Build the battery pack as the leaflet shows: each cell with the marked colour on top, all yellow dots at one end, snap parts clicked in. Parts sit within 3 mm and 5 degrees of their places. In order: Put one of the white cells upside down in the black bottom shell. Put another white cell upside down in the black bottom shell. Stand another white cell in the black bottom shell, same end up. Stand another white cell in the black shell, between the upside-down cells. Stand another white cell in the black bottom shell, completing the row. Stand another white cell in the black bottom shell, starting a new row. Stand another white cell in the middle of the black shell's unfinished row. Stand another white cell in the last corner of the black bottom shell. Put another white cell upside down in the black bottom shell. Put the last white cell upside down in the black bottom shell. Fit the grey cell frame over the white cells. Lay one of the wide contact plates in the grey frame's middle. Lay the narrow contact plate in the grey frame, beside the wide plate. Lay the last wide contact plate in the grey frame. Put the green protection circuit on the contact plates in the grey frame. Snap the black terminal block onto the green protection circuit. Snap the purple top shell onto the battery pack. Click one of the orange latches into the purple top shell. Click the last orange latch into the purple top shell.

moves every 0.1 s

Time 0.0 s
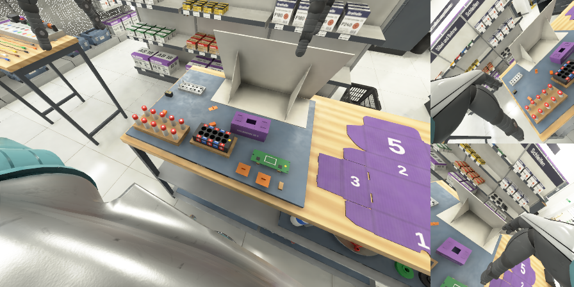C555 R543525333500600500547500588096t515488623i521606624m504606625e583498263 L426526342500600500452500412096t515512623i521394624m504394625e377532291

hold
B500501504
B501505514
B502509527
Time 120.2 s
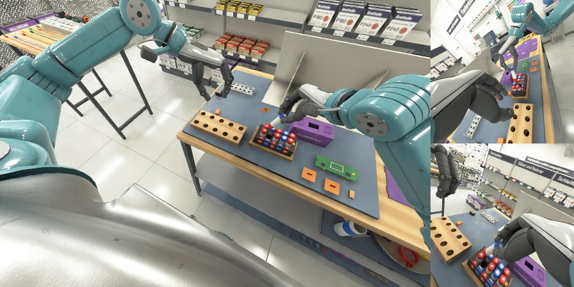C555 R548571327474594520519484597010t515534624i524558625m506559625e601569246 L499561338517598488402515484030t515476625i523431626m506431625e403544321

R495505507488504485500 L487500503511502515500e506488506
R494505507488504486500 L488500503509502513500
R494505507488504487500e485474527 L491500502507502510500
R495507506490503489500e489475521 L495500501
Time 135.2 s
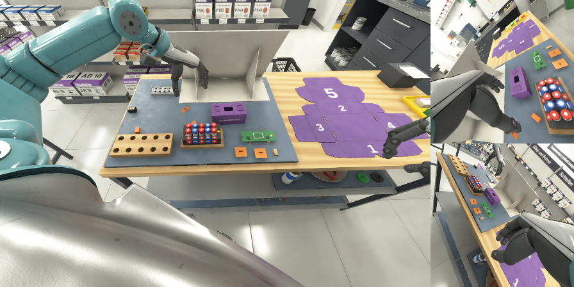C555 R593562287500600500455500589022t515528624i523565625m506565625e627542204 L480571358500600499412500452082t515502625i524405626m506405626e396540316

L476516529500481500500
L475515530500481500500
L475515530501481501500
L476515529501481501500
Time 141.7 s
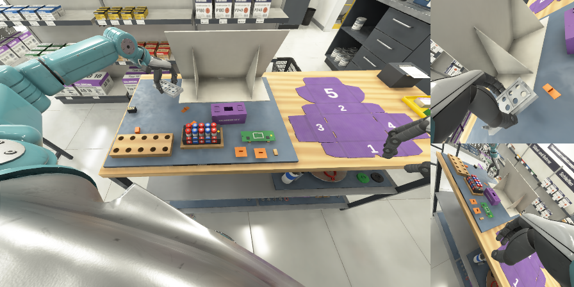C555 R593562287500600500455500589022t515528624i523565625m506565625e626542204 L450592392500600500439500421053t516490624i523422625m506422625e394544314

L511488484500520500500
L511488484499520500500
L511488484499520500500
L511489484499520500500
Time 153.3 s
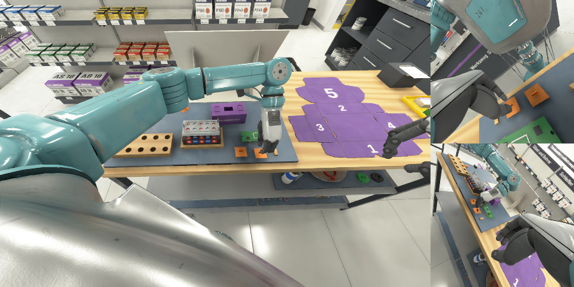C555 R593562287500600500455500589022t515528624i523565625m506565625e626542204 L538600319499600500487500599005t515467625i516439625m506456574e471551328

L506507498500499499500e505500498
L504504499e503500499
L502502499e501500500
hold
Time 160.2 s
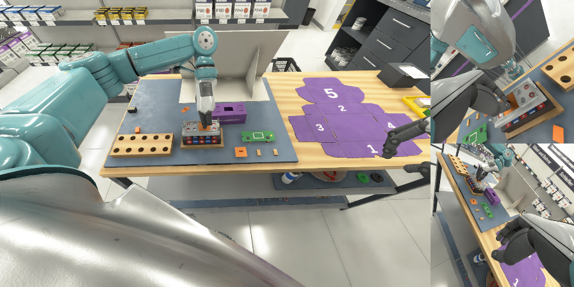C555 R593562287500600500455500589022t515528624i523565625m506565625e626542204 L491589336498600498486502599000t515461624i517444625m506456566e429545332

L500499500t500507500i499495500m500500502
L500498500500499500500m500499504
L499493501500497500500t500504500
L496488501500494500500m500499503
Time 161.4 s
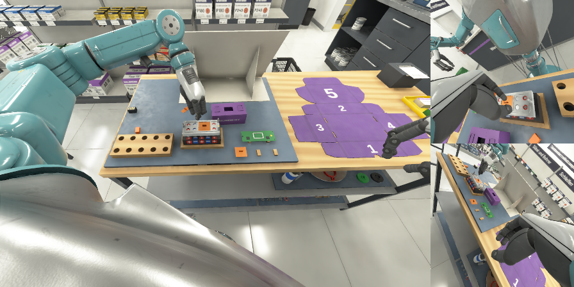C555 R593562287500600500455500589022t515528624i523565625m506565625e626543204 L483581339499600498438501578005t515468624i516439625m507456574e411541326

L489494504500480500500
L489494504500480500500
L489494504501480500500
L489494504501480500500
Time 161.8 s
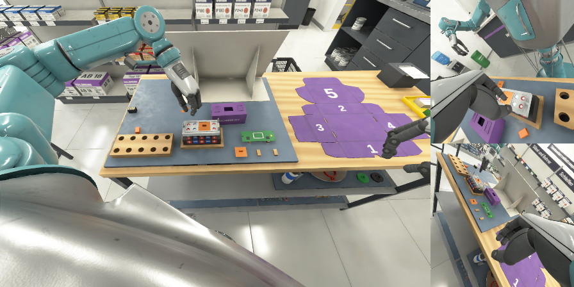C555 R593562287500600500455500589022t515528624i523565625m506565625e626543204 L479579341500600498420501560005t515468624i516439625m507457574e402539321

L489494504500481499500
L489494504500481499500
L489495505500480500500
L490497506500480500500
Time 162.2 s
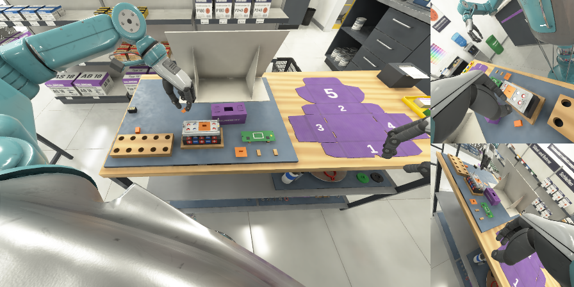C555 R593562287500600500455500589022t515528624i523565625m506565625e626543204 L474576343501600499405501532005t515468624i516439625m507457574e394536314

L492503510500480500500
L495509515500480500500
L497513518500480500500
L497515519500480501500
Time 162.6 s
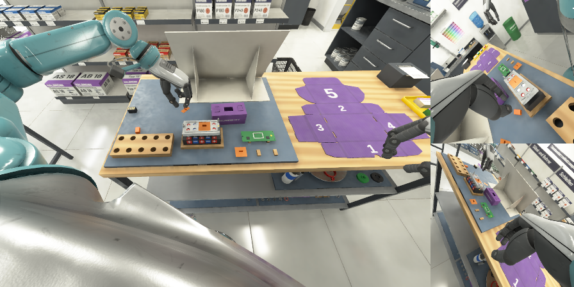C555 R593562287500600500455500589022t515528624i523565625m506565625e626543204 L471579348501600498400501503005t515468624i516439625m507457574e390535311

L496516519501480501500
L497515519501480500500
L497515519501481500500
L497515519500481500500
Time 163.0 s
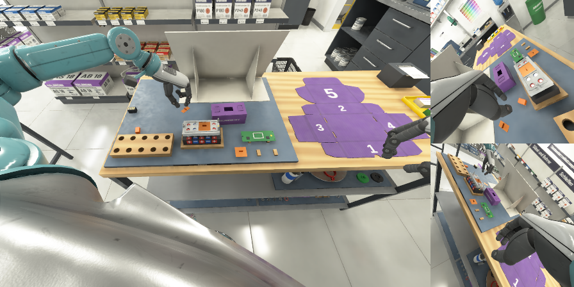C555 R593562287500600500455500589022t515528624i523565625m506565625e626543204 L470586356501600499403500474005t515468624i516439625m507457574e389536310

L498515519500480500500
L498516519501480500500
L497516519501480500500
L497515519500480500500
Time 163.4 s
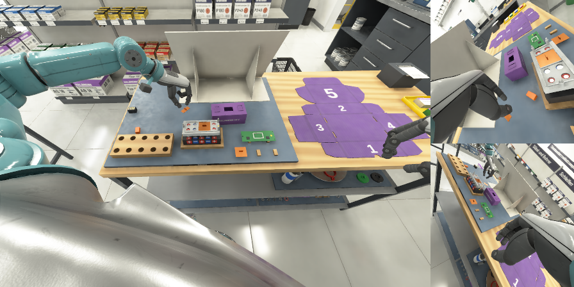C555 R593562287500600500455500589022t515528624i523565625m506565625e626543204 L469591363501600499413500451005t515468624i516439625m507457574e390538311

L497515519500480501500
L497515519501480501500
L497515518501480500500e507503507
L497515518501481500500
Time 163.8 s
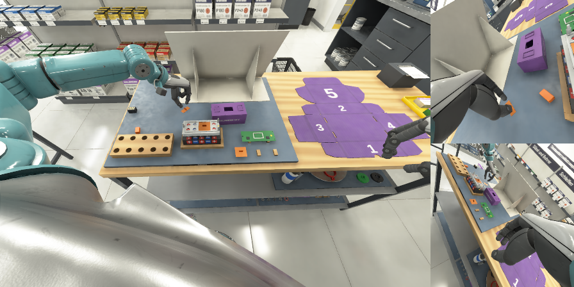C555 R593562287500600500455500589022t515528624i523565625m506565625e626542204 L468599372500600499433500426005t515468624i516439625m507457574e393540313

L498514515500485500500
L499515509500489500500
L499510504
hold
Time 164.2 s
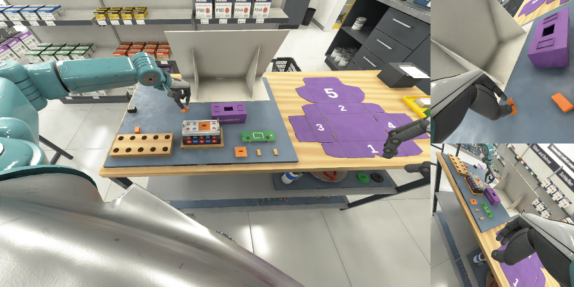C555 R593562287500600500455500589022t515528624i523565625m506565625e626542204 L467604376500600500446500416005t515468624i516439625m507457574e395541315

hold
L500500500
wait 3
L500503500
L500507500
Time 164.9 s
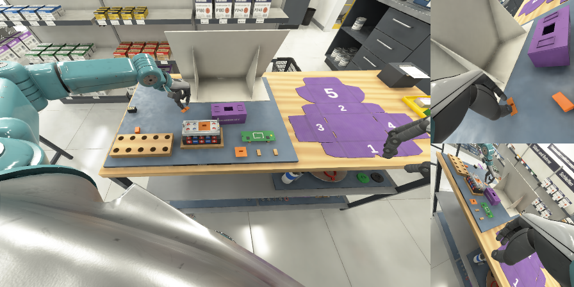C555 R593562287500600500455500589022t515528624i523565625m506565625e626542204 L467605377500600500446500416005t515468624i516439625m507457574e395542315

L500509500
L500508501
L500505501
L500502500
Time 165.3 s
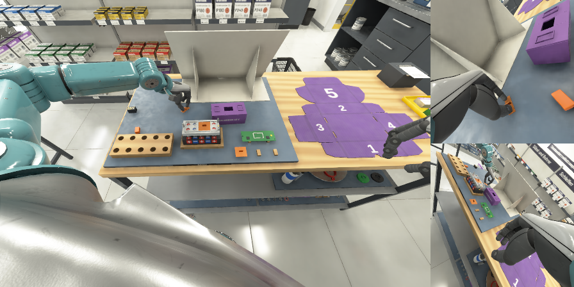C555 R593562287500600500455500589022t515528624i523565625m506565625e626542204 L467607377500600500446500416005t515468624i516440625m507457574e396543315

hold
Li499499500
hold
Lt500496500i500504500
hold
Lt500496500
Lt500496500i501505500
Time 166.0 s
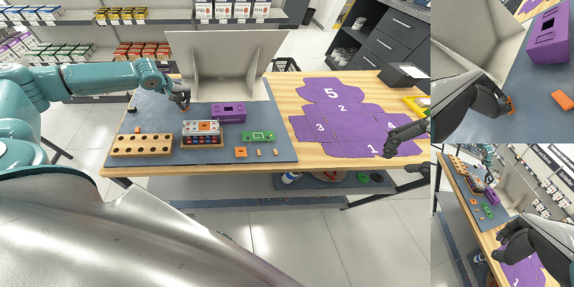C555 R593562287500600500455500589022t515528624i523565625m506565625e626542204 L467607377501600500446500416000t515464624i516443625m507457574e395543315

hold
Lt500501500i501505500
Lt500499500i500502500
Lt500495498i500504498m500500498
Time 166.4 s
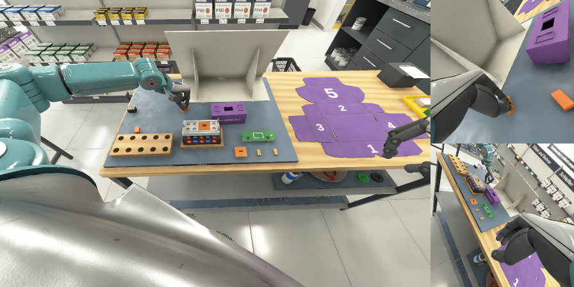C555 R593562287500600500455500589022t515528624i523565625m506565625e626542204 L467607377501600500446500416000t515463624i517447626m507457574e395543315

Lm500500497
L500500500t501494499i501504499m500500497
L502495498499498500500m500500497
L505486494500496499500m500500497
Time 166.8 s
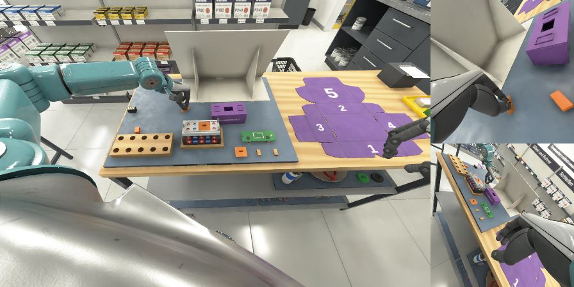C555 R593562287500600500455500589022t515528624i523565625m506565625e626542204 L467606376500600499447500415000t515461624i517448626m507456570e396542315

L510477487500493498500i500505498m500500497
L517470477500488497500t500495499m500500497
L523467470500485496500
L525465467500483496500
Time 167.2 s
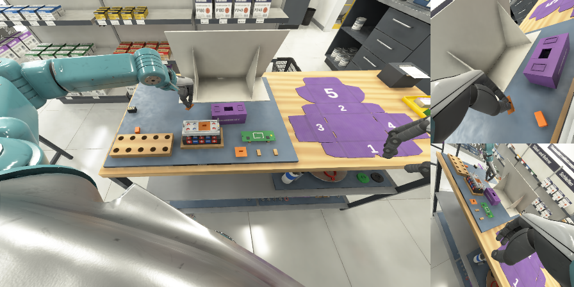C555 R593562287500600500455500589022t515528624i523565625m506565625e626542204 L475593366505600500463502407000t515461625i517448625m507456567e395541315

L526468466500483496500
L527473465500482495500
L527482465501482495500e527503519
L528491464501481495500e534508522
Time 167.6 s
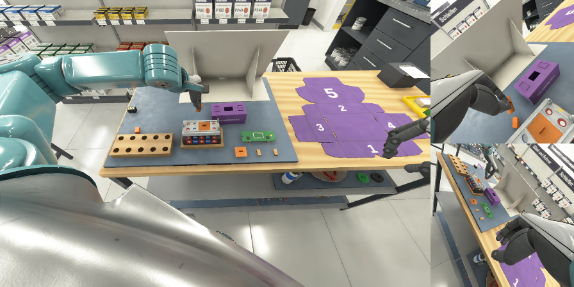C555 R593562287500600500455500589022t515528624i523565625m506565625e627542204 L486584352512599504488505401000t515461625i517448625m507456567e402541321

L528497464501482496500
L527500465501482496500
L522505470501485496500
L515511479501489498500
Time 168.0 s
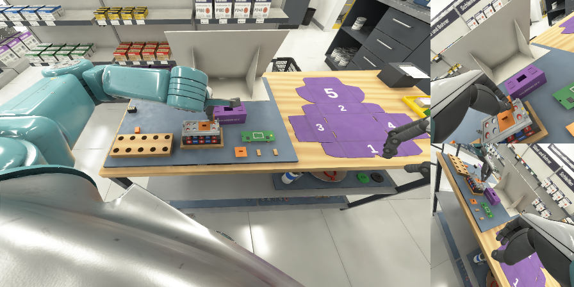C555 R593562287500600500455500589022t515528624i523565625m506565625e626542204 L496584338516598509512507401000t515461625i517448625m507456567e420548329

L508512489500494499500
L503507496
hold
hold
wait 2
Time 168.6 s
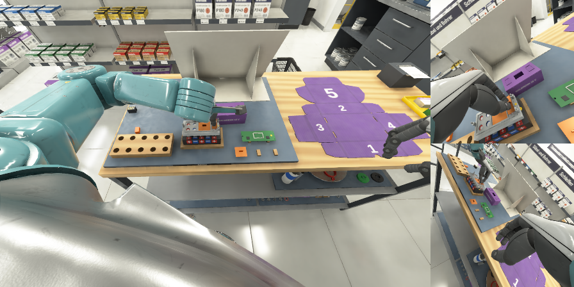C555 R593562287500600500455500589022t515528624i523565625m506565625e626542204 L498587337517598509515507401000t515461625i517448625m507456567e425551330

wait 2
L499500499501500499500
L499501499502500498500
L499502499502500498500
L500503500
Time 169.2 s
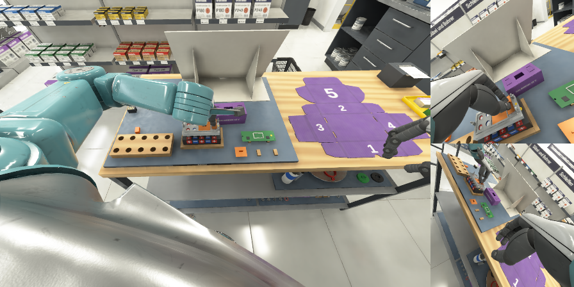C555 R593562287500600500455500589022t515528624i523565625m506565625e626542204 L498587336519598511515508402000t515461625i517448625m507456567e424552329

L500503500
hold
L499501499499500501500
L499501498499500502500
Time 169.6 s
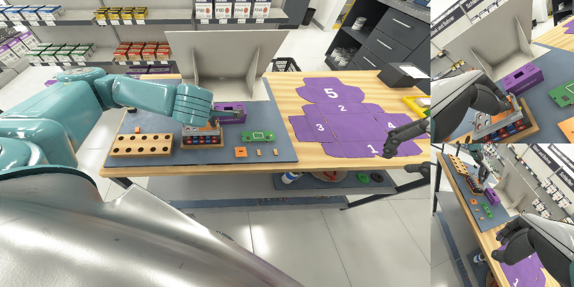C555 R593562287500600500455500589022t515528624i523565625m506565625e626542204 L497588336518598511515508401000t515461625i517448625m507456567e424552329

L501501499497500505500e508491505
L502501501495500508500e514485507
L503501502494500510500e516483508
L503502502495500510500e516485507
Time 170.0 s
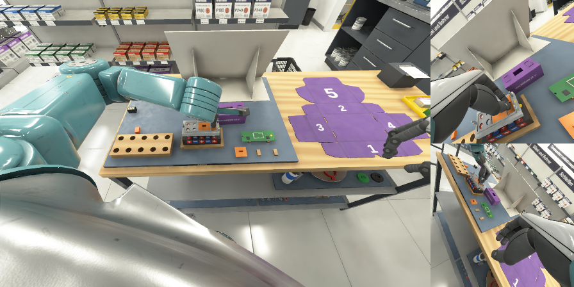C555 R593562287500600500455500589022t515528624i523565625m506565625e626542204 L498589336508600505515504401000t515461625i517448625m507456567e428547332

L502501501497500507500
hold
hold
hold
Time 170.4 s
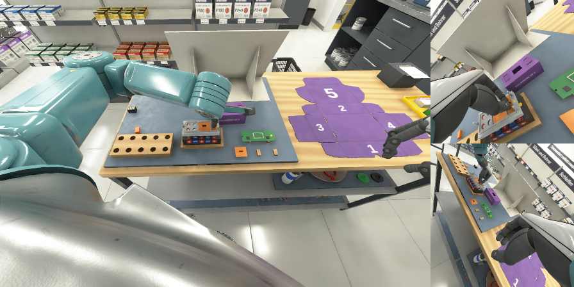C555 R593562287500600500455500589022t515528624i523565625m506565625e626542204 L498589336502600503514502401000t515461625i517448625m507456567e431545333

hold
Le499496501
L500500500
Le500492501
L500500499
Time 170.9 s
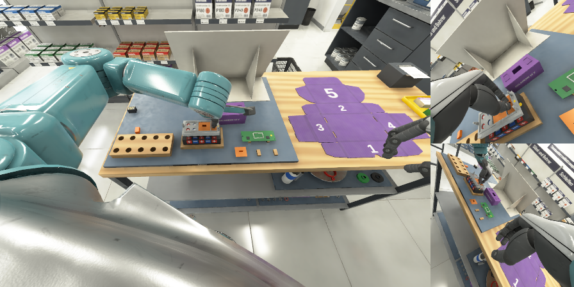C555 R593562287500600500455500589022t515528624i523565625m506565625e626542204 L498589336502600502514502401000t515461625i517448625m507456567e431543333

L500501499e499492502
Le500492502
hold
hold
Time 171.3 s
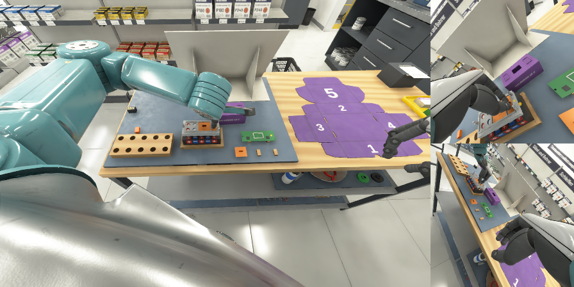C555 R593562287500600500455500589022t515528624i523565625m506565625e626542204 L498589336502600502514502401000t515461625i517448625m507456567e432540333

hold
hold
hold
hold
Lt500497499i500502499
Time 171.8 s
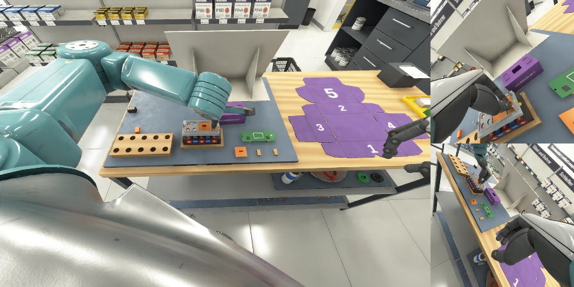C555 R593562287500600500455500589022t515528624i523565625m506565625e626542204 L498589336502600502514502401000t515461625i517448625m507456567e432540333

Lt499500500i500501500e501494501
Lt500501500i500499500
Lt500502500i500499500e500491501
Lt501503500i500498500
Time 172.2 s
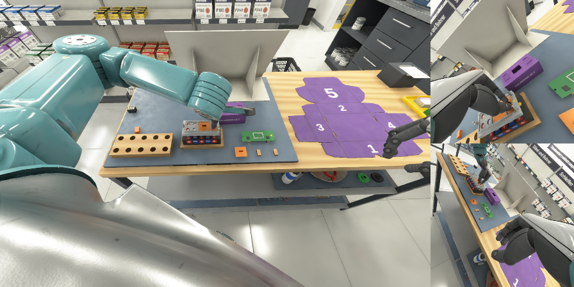C555 R593562287500600500455500589022t515528624i523565625m506565625e626543204 L498589336502600502514502401000t515462625i516446625m507456567e432538334

Lt500503500i499497500e500491501
L500500500t500505500i499494500m500500502
L500497500i499494500m500500505e500490501
L501489499e502484501
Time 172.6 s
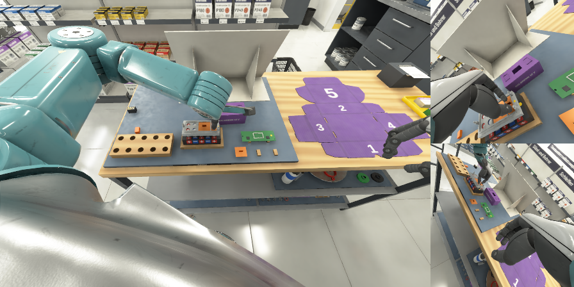C555 R593562287500600500455500589022t515528624i523565625m506565625e626542204 L498588336502600502514502401004t515467625i516441625m507457570e432535334

L505481497m500500505e505476502
L518481489499500500500m500500502e525470502
L532489480i500499500m500500502e544466502
L538506477499500501500e556474499
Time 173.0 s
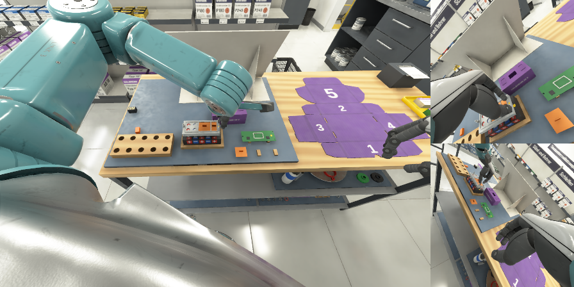C555 R593562287500600500455500589022t515528624i523565625m506565625e626542204 L507583330502600502514501401005t515468625i515439625m507457573e442523335

L537523477499500502500e556493497
L532534480
L527538483499500500500
L520535487499500500500
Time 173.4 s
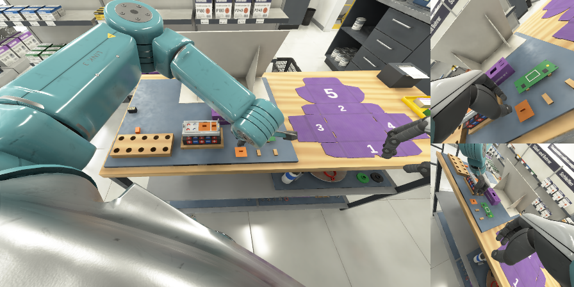C555 R593562287500600500455500589022t515528624i523565625m506565625e626543204 L520597322500600500515500401005t515468625i516439625m507457574e462526333

L513527491
L506514496
hold
L500500500
hold
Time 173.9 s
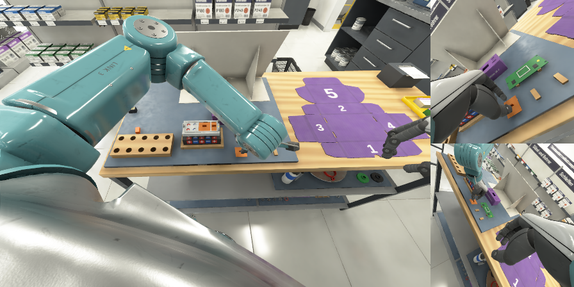C555 R593562287500600500455500589022t515528624i523565625m506565625e626543204 L522602321500600500515500401005t515468625i516439625m507457574e467531332

hold
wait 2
L500504500
L500508500499501500500
L500510500
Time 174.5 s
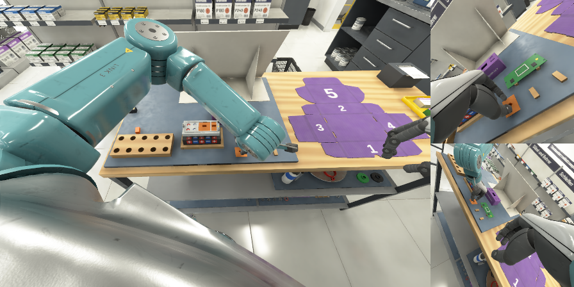C555 R593562287500600500455500589022t515528624i523565625m506565625e626543204 L522604321500600499514499401005t515468625i516439625m507457574e467533332

L499508500
L500505500
hold
hold
Lt501494500i501505500
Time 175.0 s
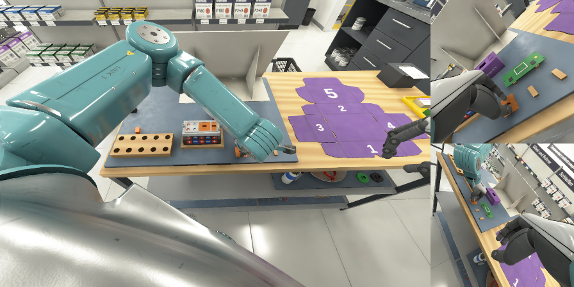C555 R593562287500600500455500589022t515528624i523565625m506565625e627543204 L522606321500600499514499401005t514468625i516439625m507457574e467534332

hold
Lt500494500i500505500
Lt500494500i500505500
Lt500494500i500505500
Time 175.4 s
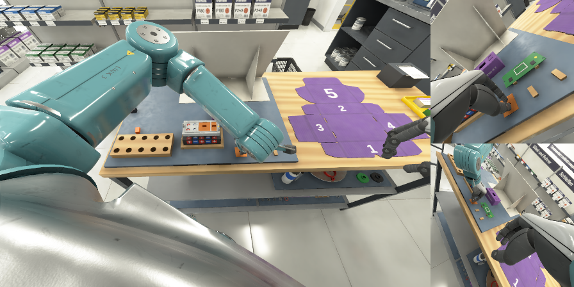C555 R593562287500600500455500589022t515528624i523565625m506565625e626543204 L522605321500600499514499401000t515462625i516444626m507457574e467534332

Lt500499499i501506499
Lt501495498i501503498
Lt501493497i501504498m500500497
L499500500
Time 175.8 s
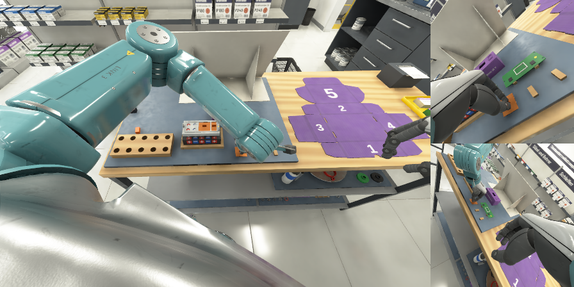C555 R593562287500600500455500589022t515528624i523565625m506565625e626543204 L522606321500600499514499401000t515460624i517446625m507456573e467534332

L499499500m500500497
L500494500i500505499m500500497e501493500
L500485500e500488500
L500472500t500495499m500500497e498482500
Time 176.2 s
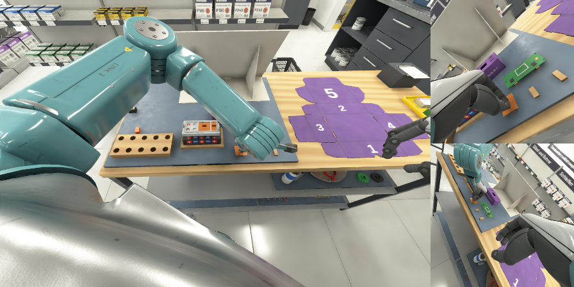C555 R593562287500600500455500589022t515528624i523565625m506565625e627542204 L522604320500600499514499401000t515459624i516446626m507456570e467531332

L500460500e497469499
L500453500e496459497
L500451500e495455494
L500456499e496459492
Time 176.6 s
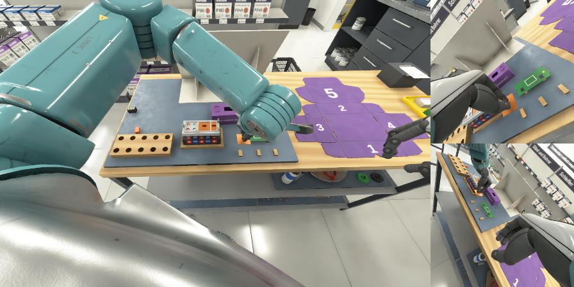C555 R593562287500600500455500589022t515528624i523565625m506565625e626542204 L522587321500600499514499401000t515459625i516446626m507456567e465516331

L500465500e496469492
L501478500
L501491500
hold
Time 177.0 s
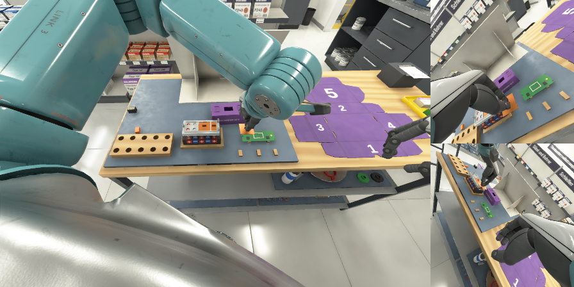C555 R593562287500600500455500589022t515528624i523565625m506565625e626542204 L522574320500600499514499401000t515459625i516446626m507456567e464507329

L499500500
hold
B500500501
B500500508
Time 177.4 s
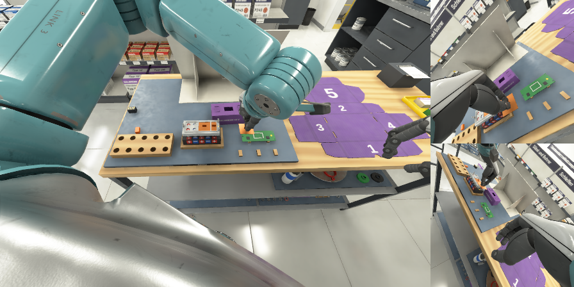C555 R593562287500600500455500589022t515528624i523565625m506565625e626542204 L522574320500600499514499401000t515459625i516446626m507456567e464507329

B500500520
B500500535
B500500548
B501499559
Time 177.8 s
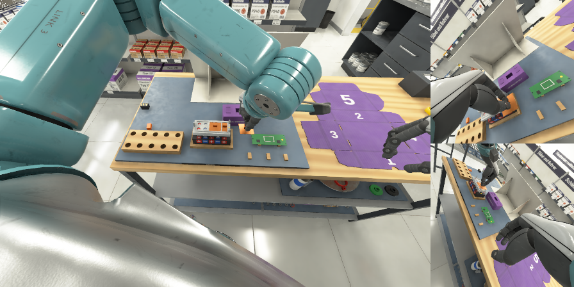C555 R593562287500600500455500589022t515528624i523565625m506565625e626542204 L522574320500600499514499401000t515459625i516446626m507456567e463507329

B501499566
B500500571
B500500572
B500500570
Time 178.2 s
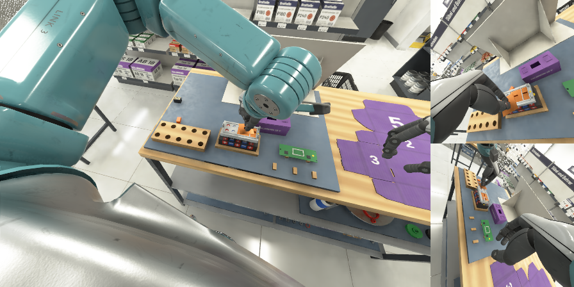C555 R593562287500600500455500589022t515528624i523565625m506565625e627542204 L522574320500600499514499401000t515459625i516446626m507456567e464507329

B500500565
L501500500 B500500557
B501500546
B501500534
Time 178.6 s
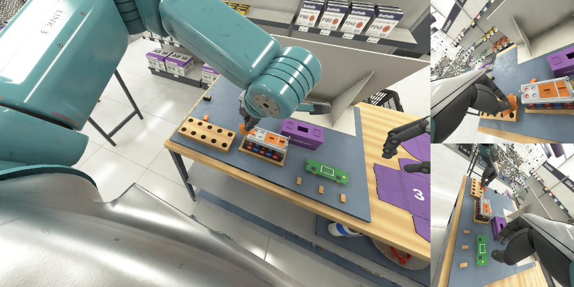C555 R593562287500600500455500589022t515528624i523565625m506565625e627542204 L522574320500600499514499401000t515459625i516446626m507456567e464507329

B500500520
hold
hold
hold
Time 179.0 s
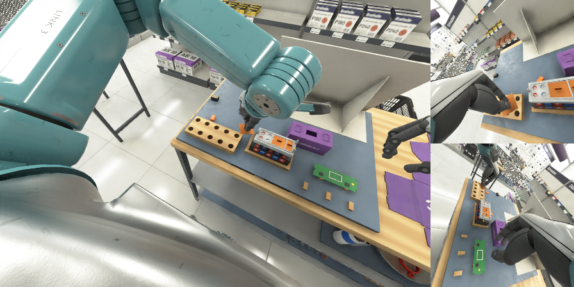C555 R593562287500600500455500589022t515528624i523565625m506565625e627542204 L522574320500600499514499401000t515459625i516446626m507456567e464507329

hold
hold
hold
L505500501501504501500
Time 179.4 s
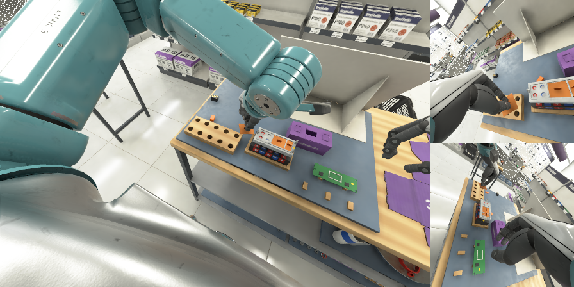C555 R593562287500600500455500589022t515528624i523565625m506565625e626542204 L522574321500600499513499401000t515459625i516446626m507456567e464507329

L510501503502508501500
L516501504502513502500
L520502505503517502500
L522507505504519502500
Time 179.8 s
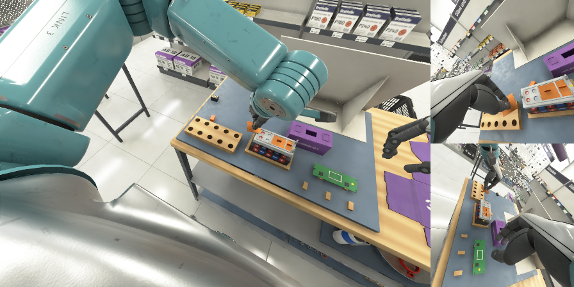C555 R593562287500600500455500589022t515528624i523565625m506565625e626542204 L529575322497600504493503400000t515459625i516446626m507456567e466508329

L522513505504519501500
L522519506503518501500
L520522506503518501500
L516522504503515501500e508511500
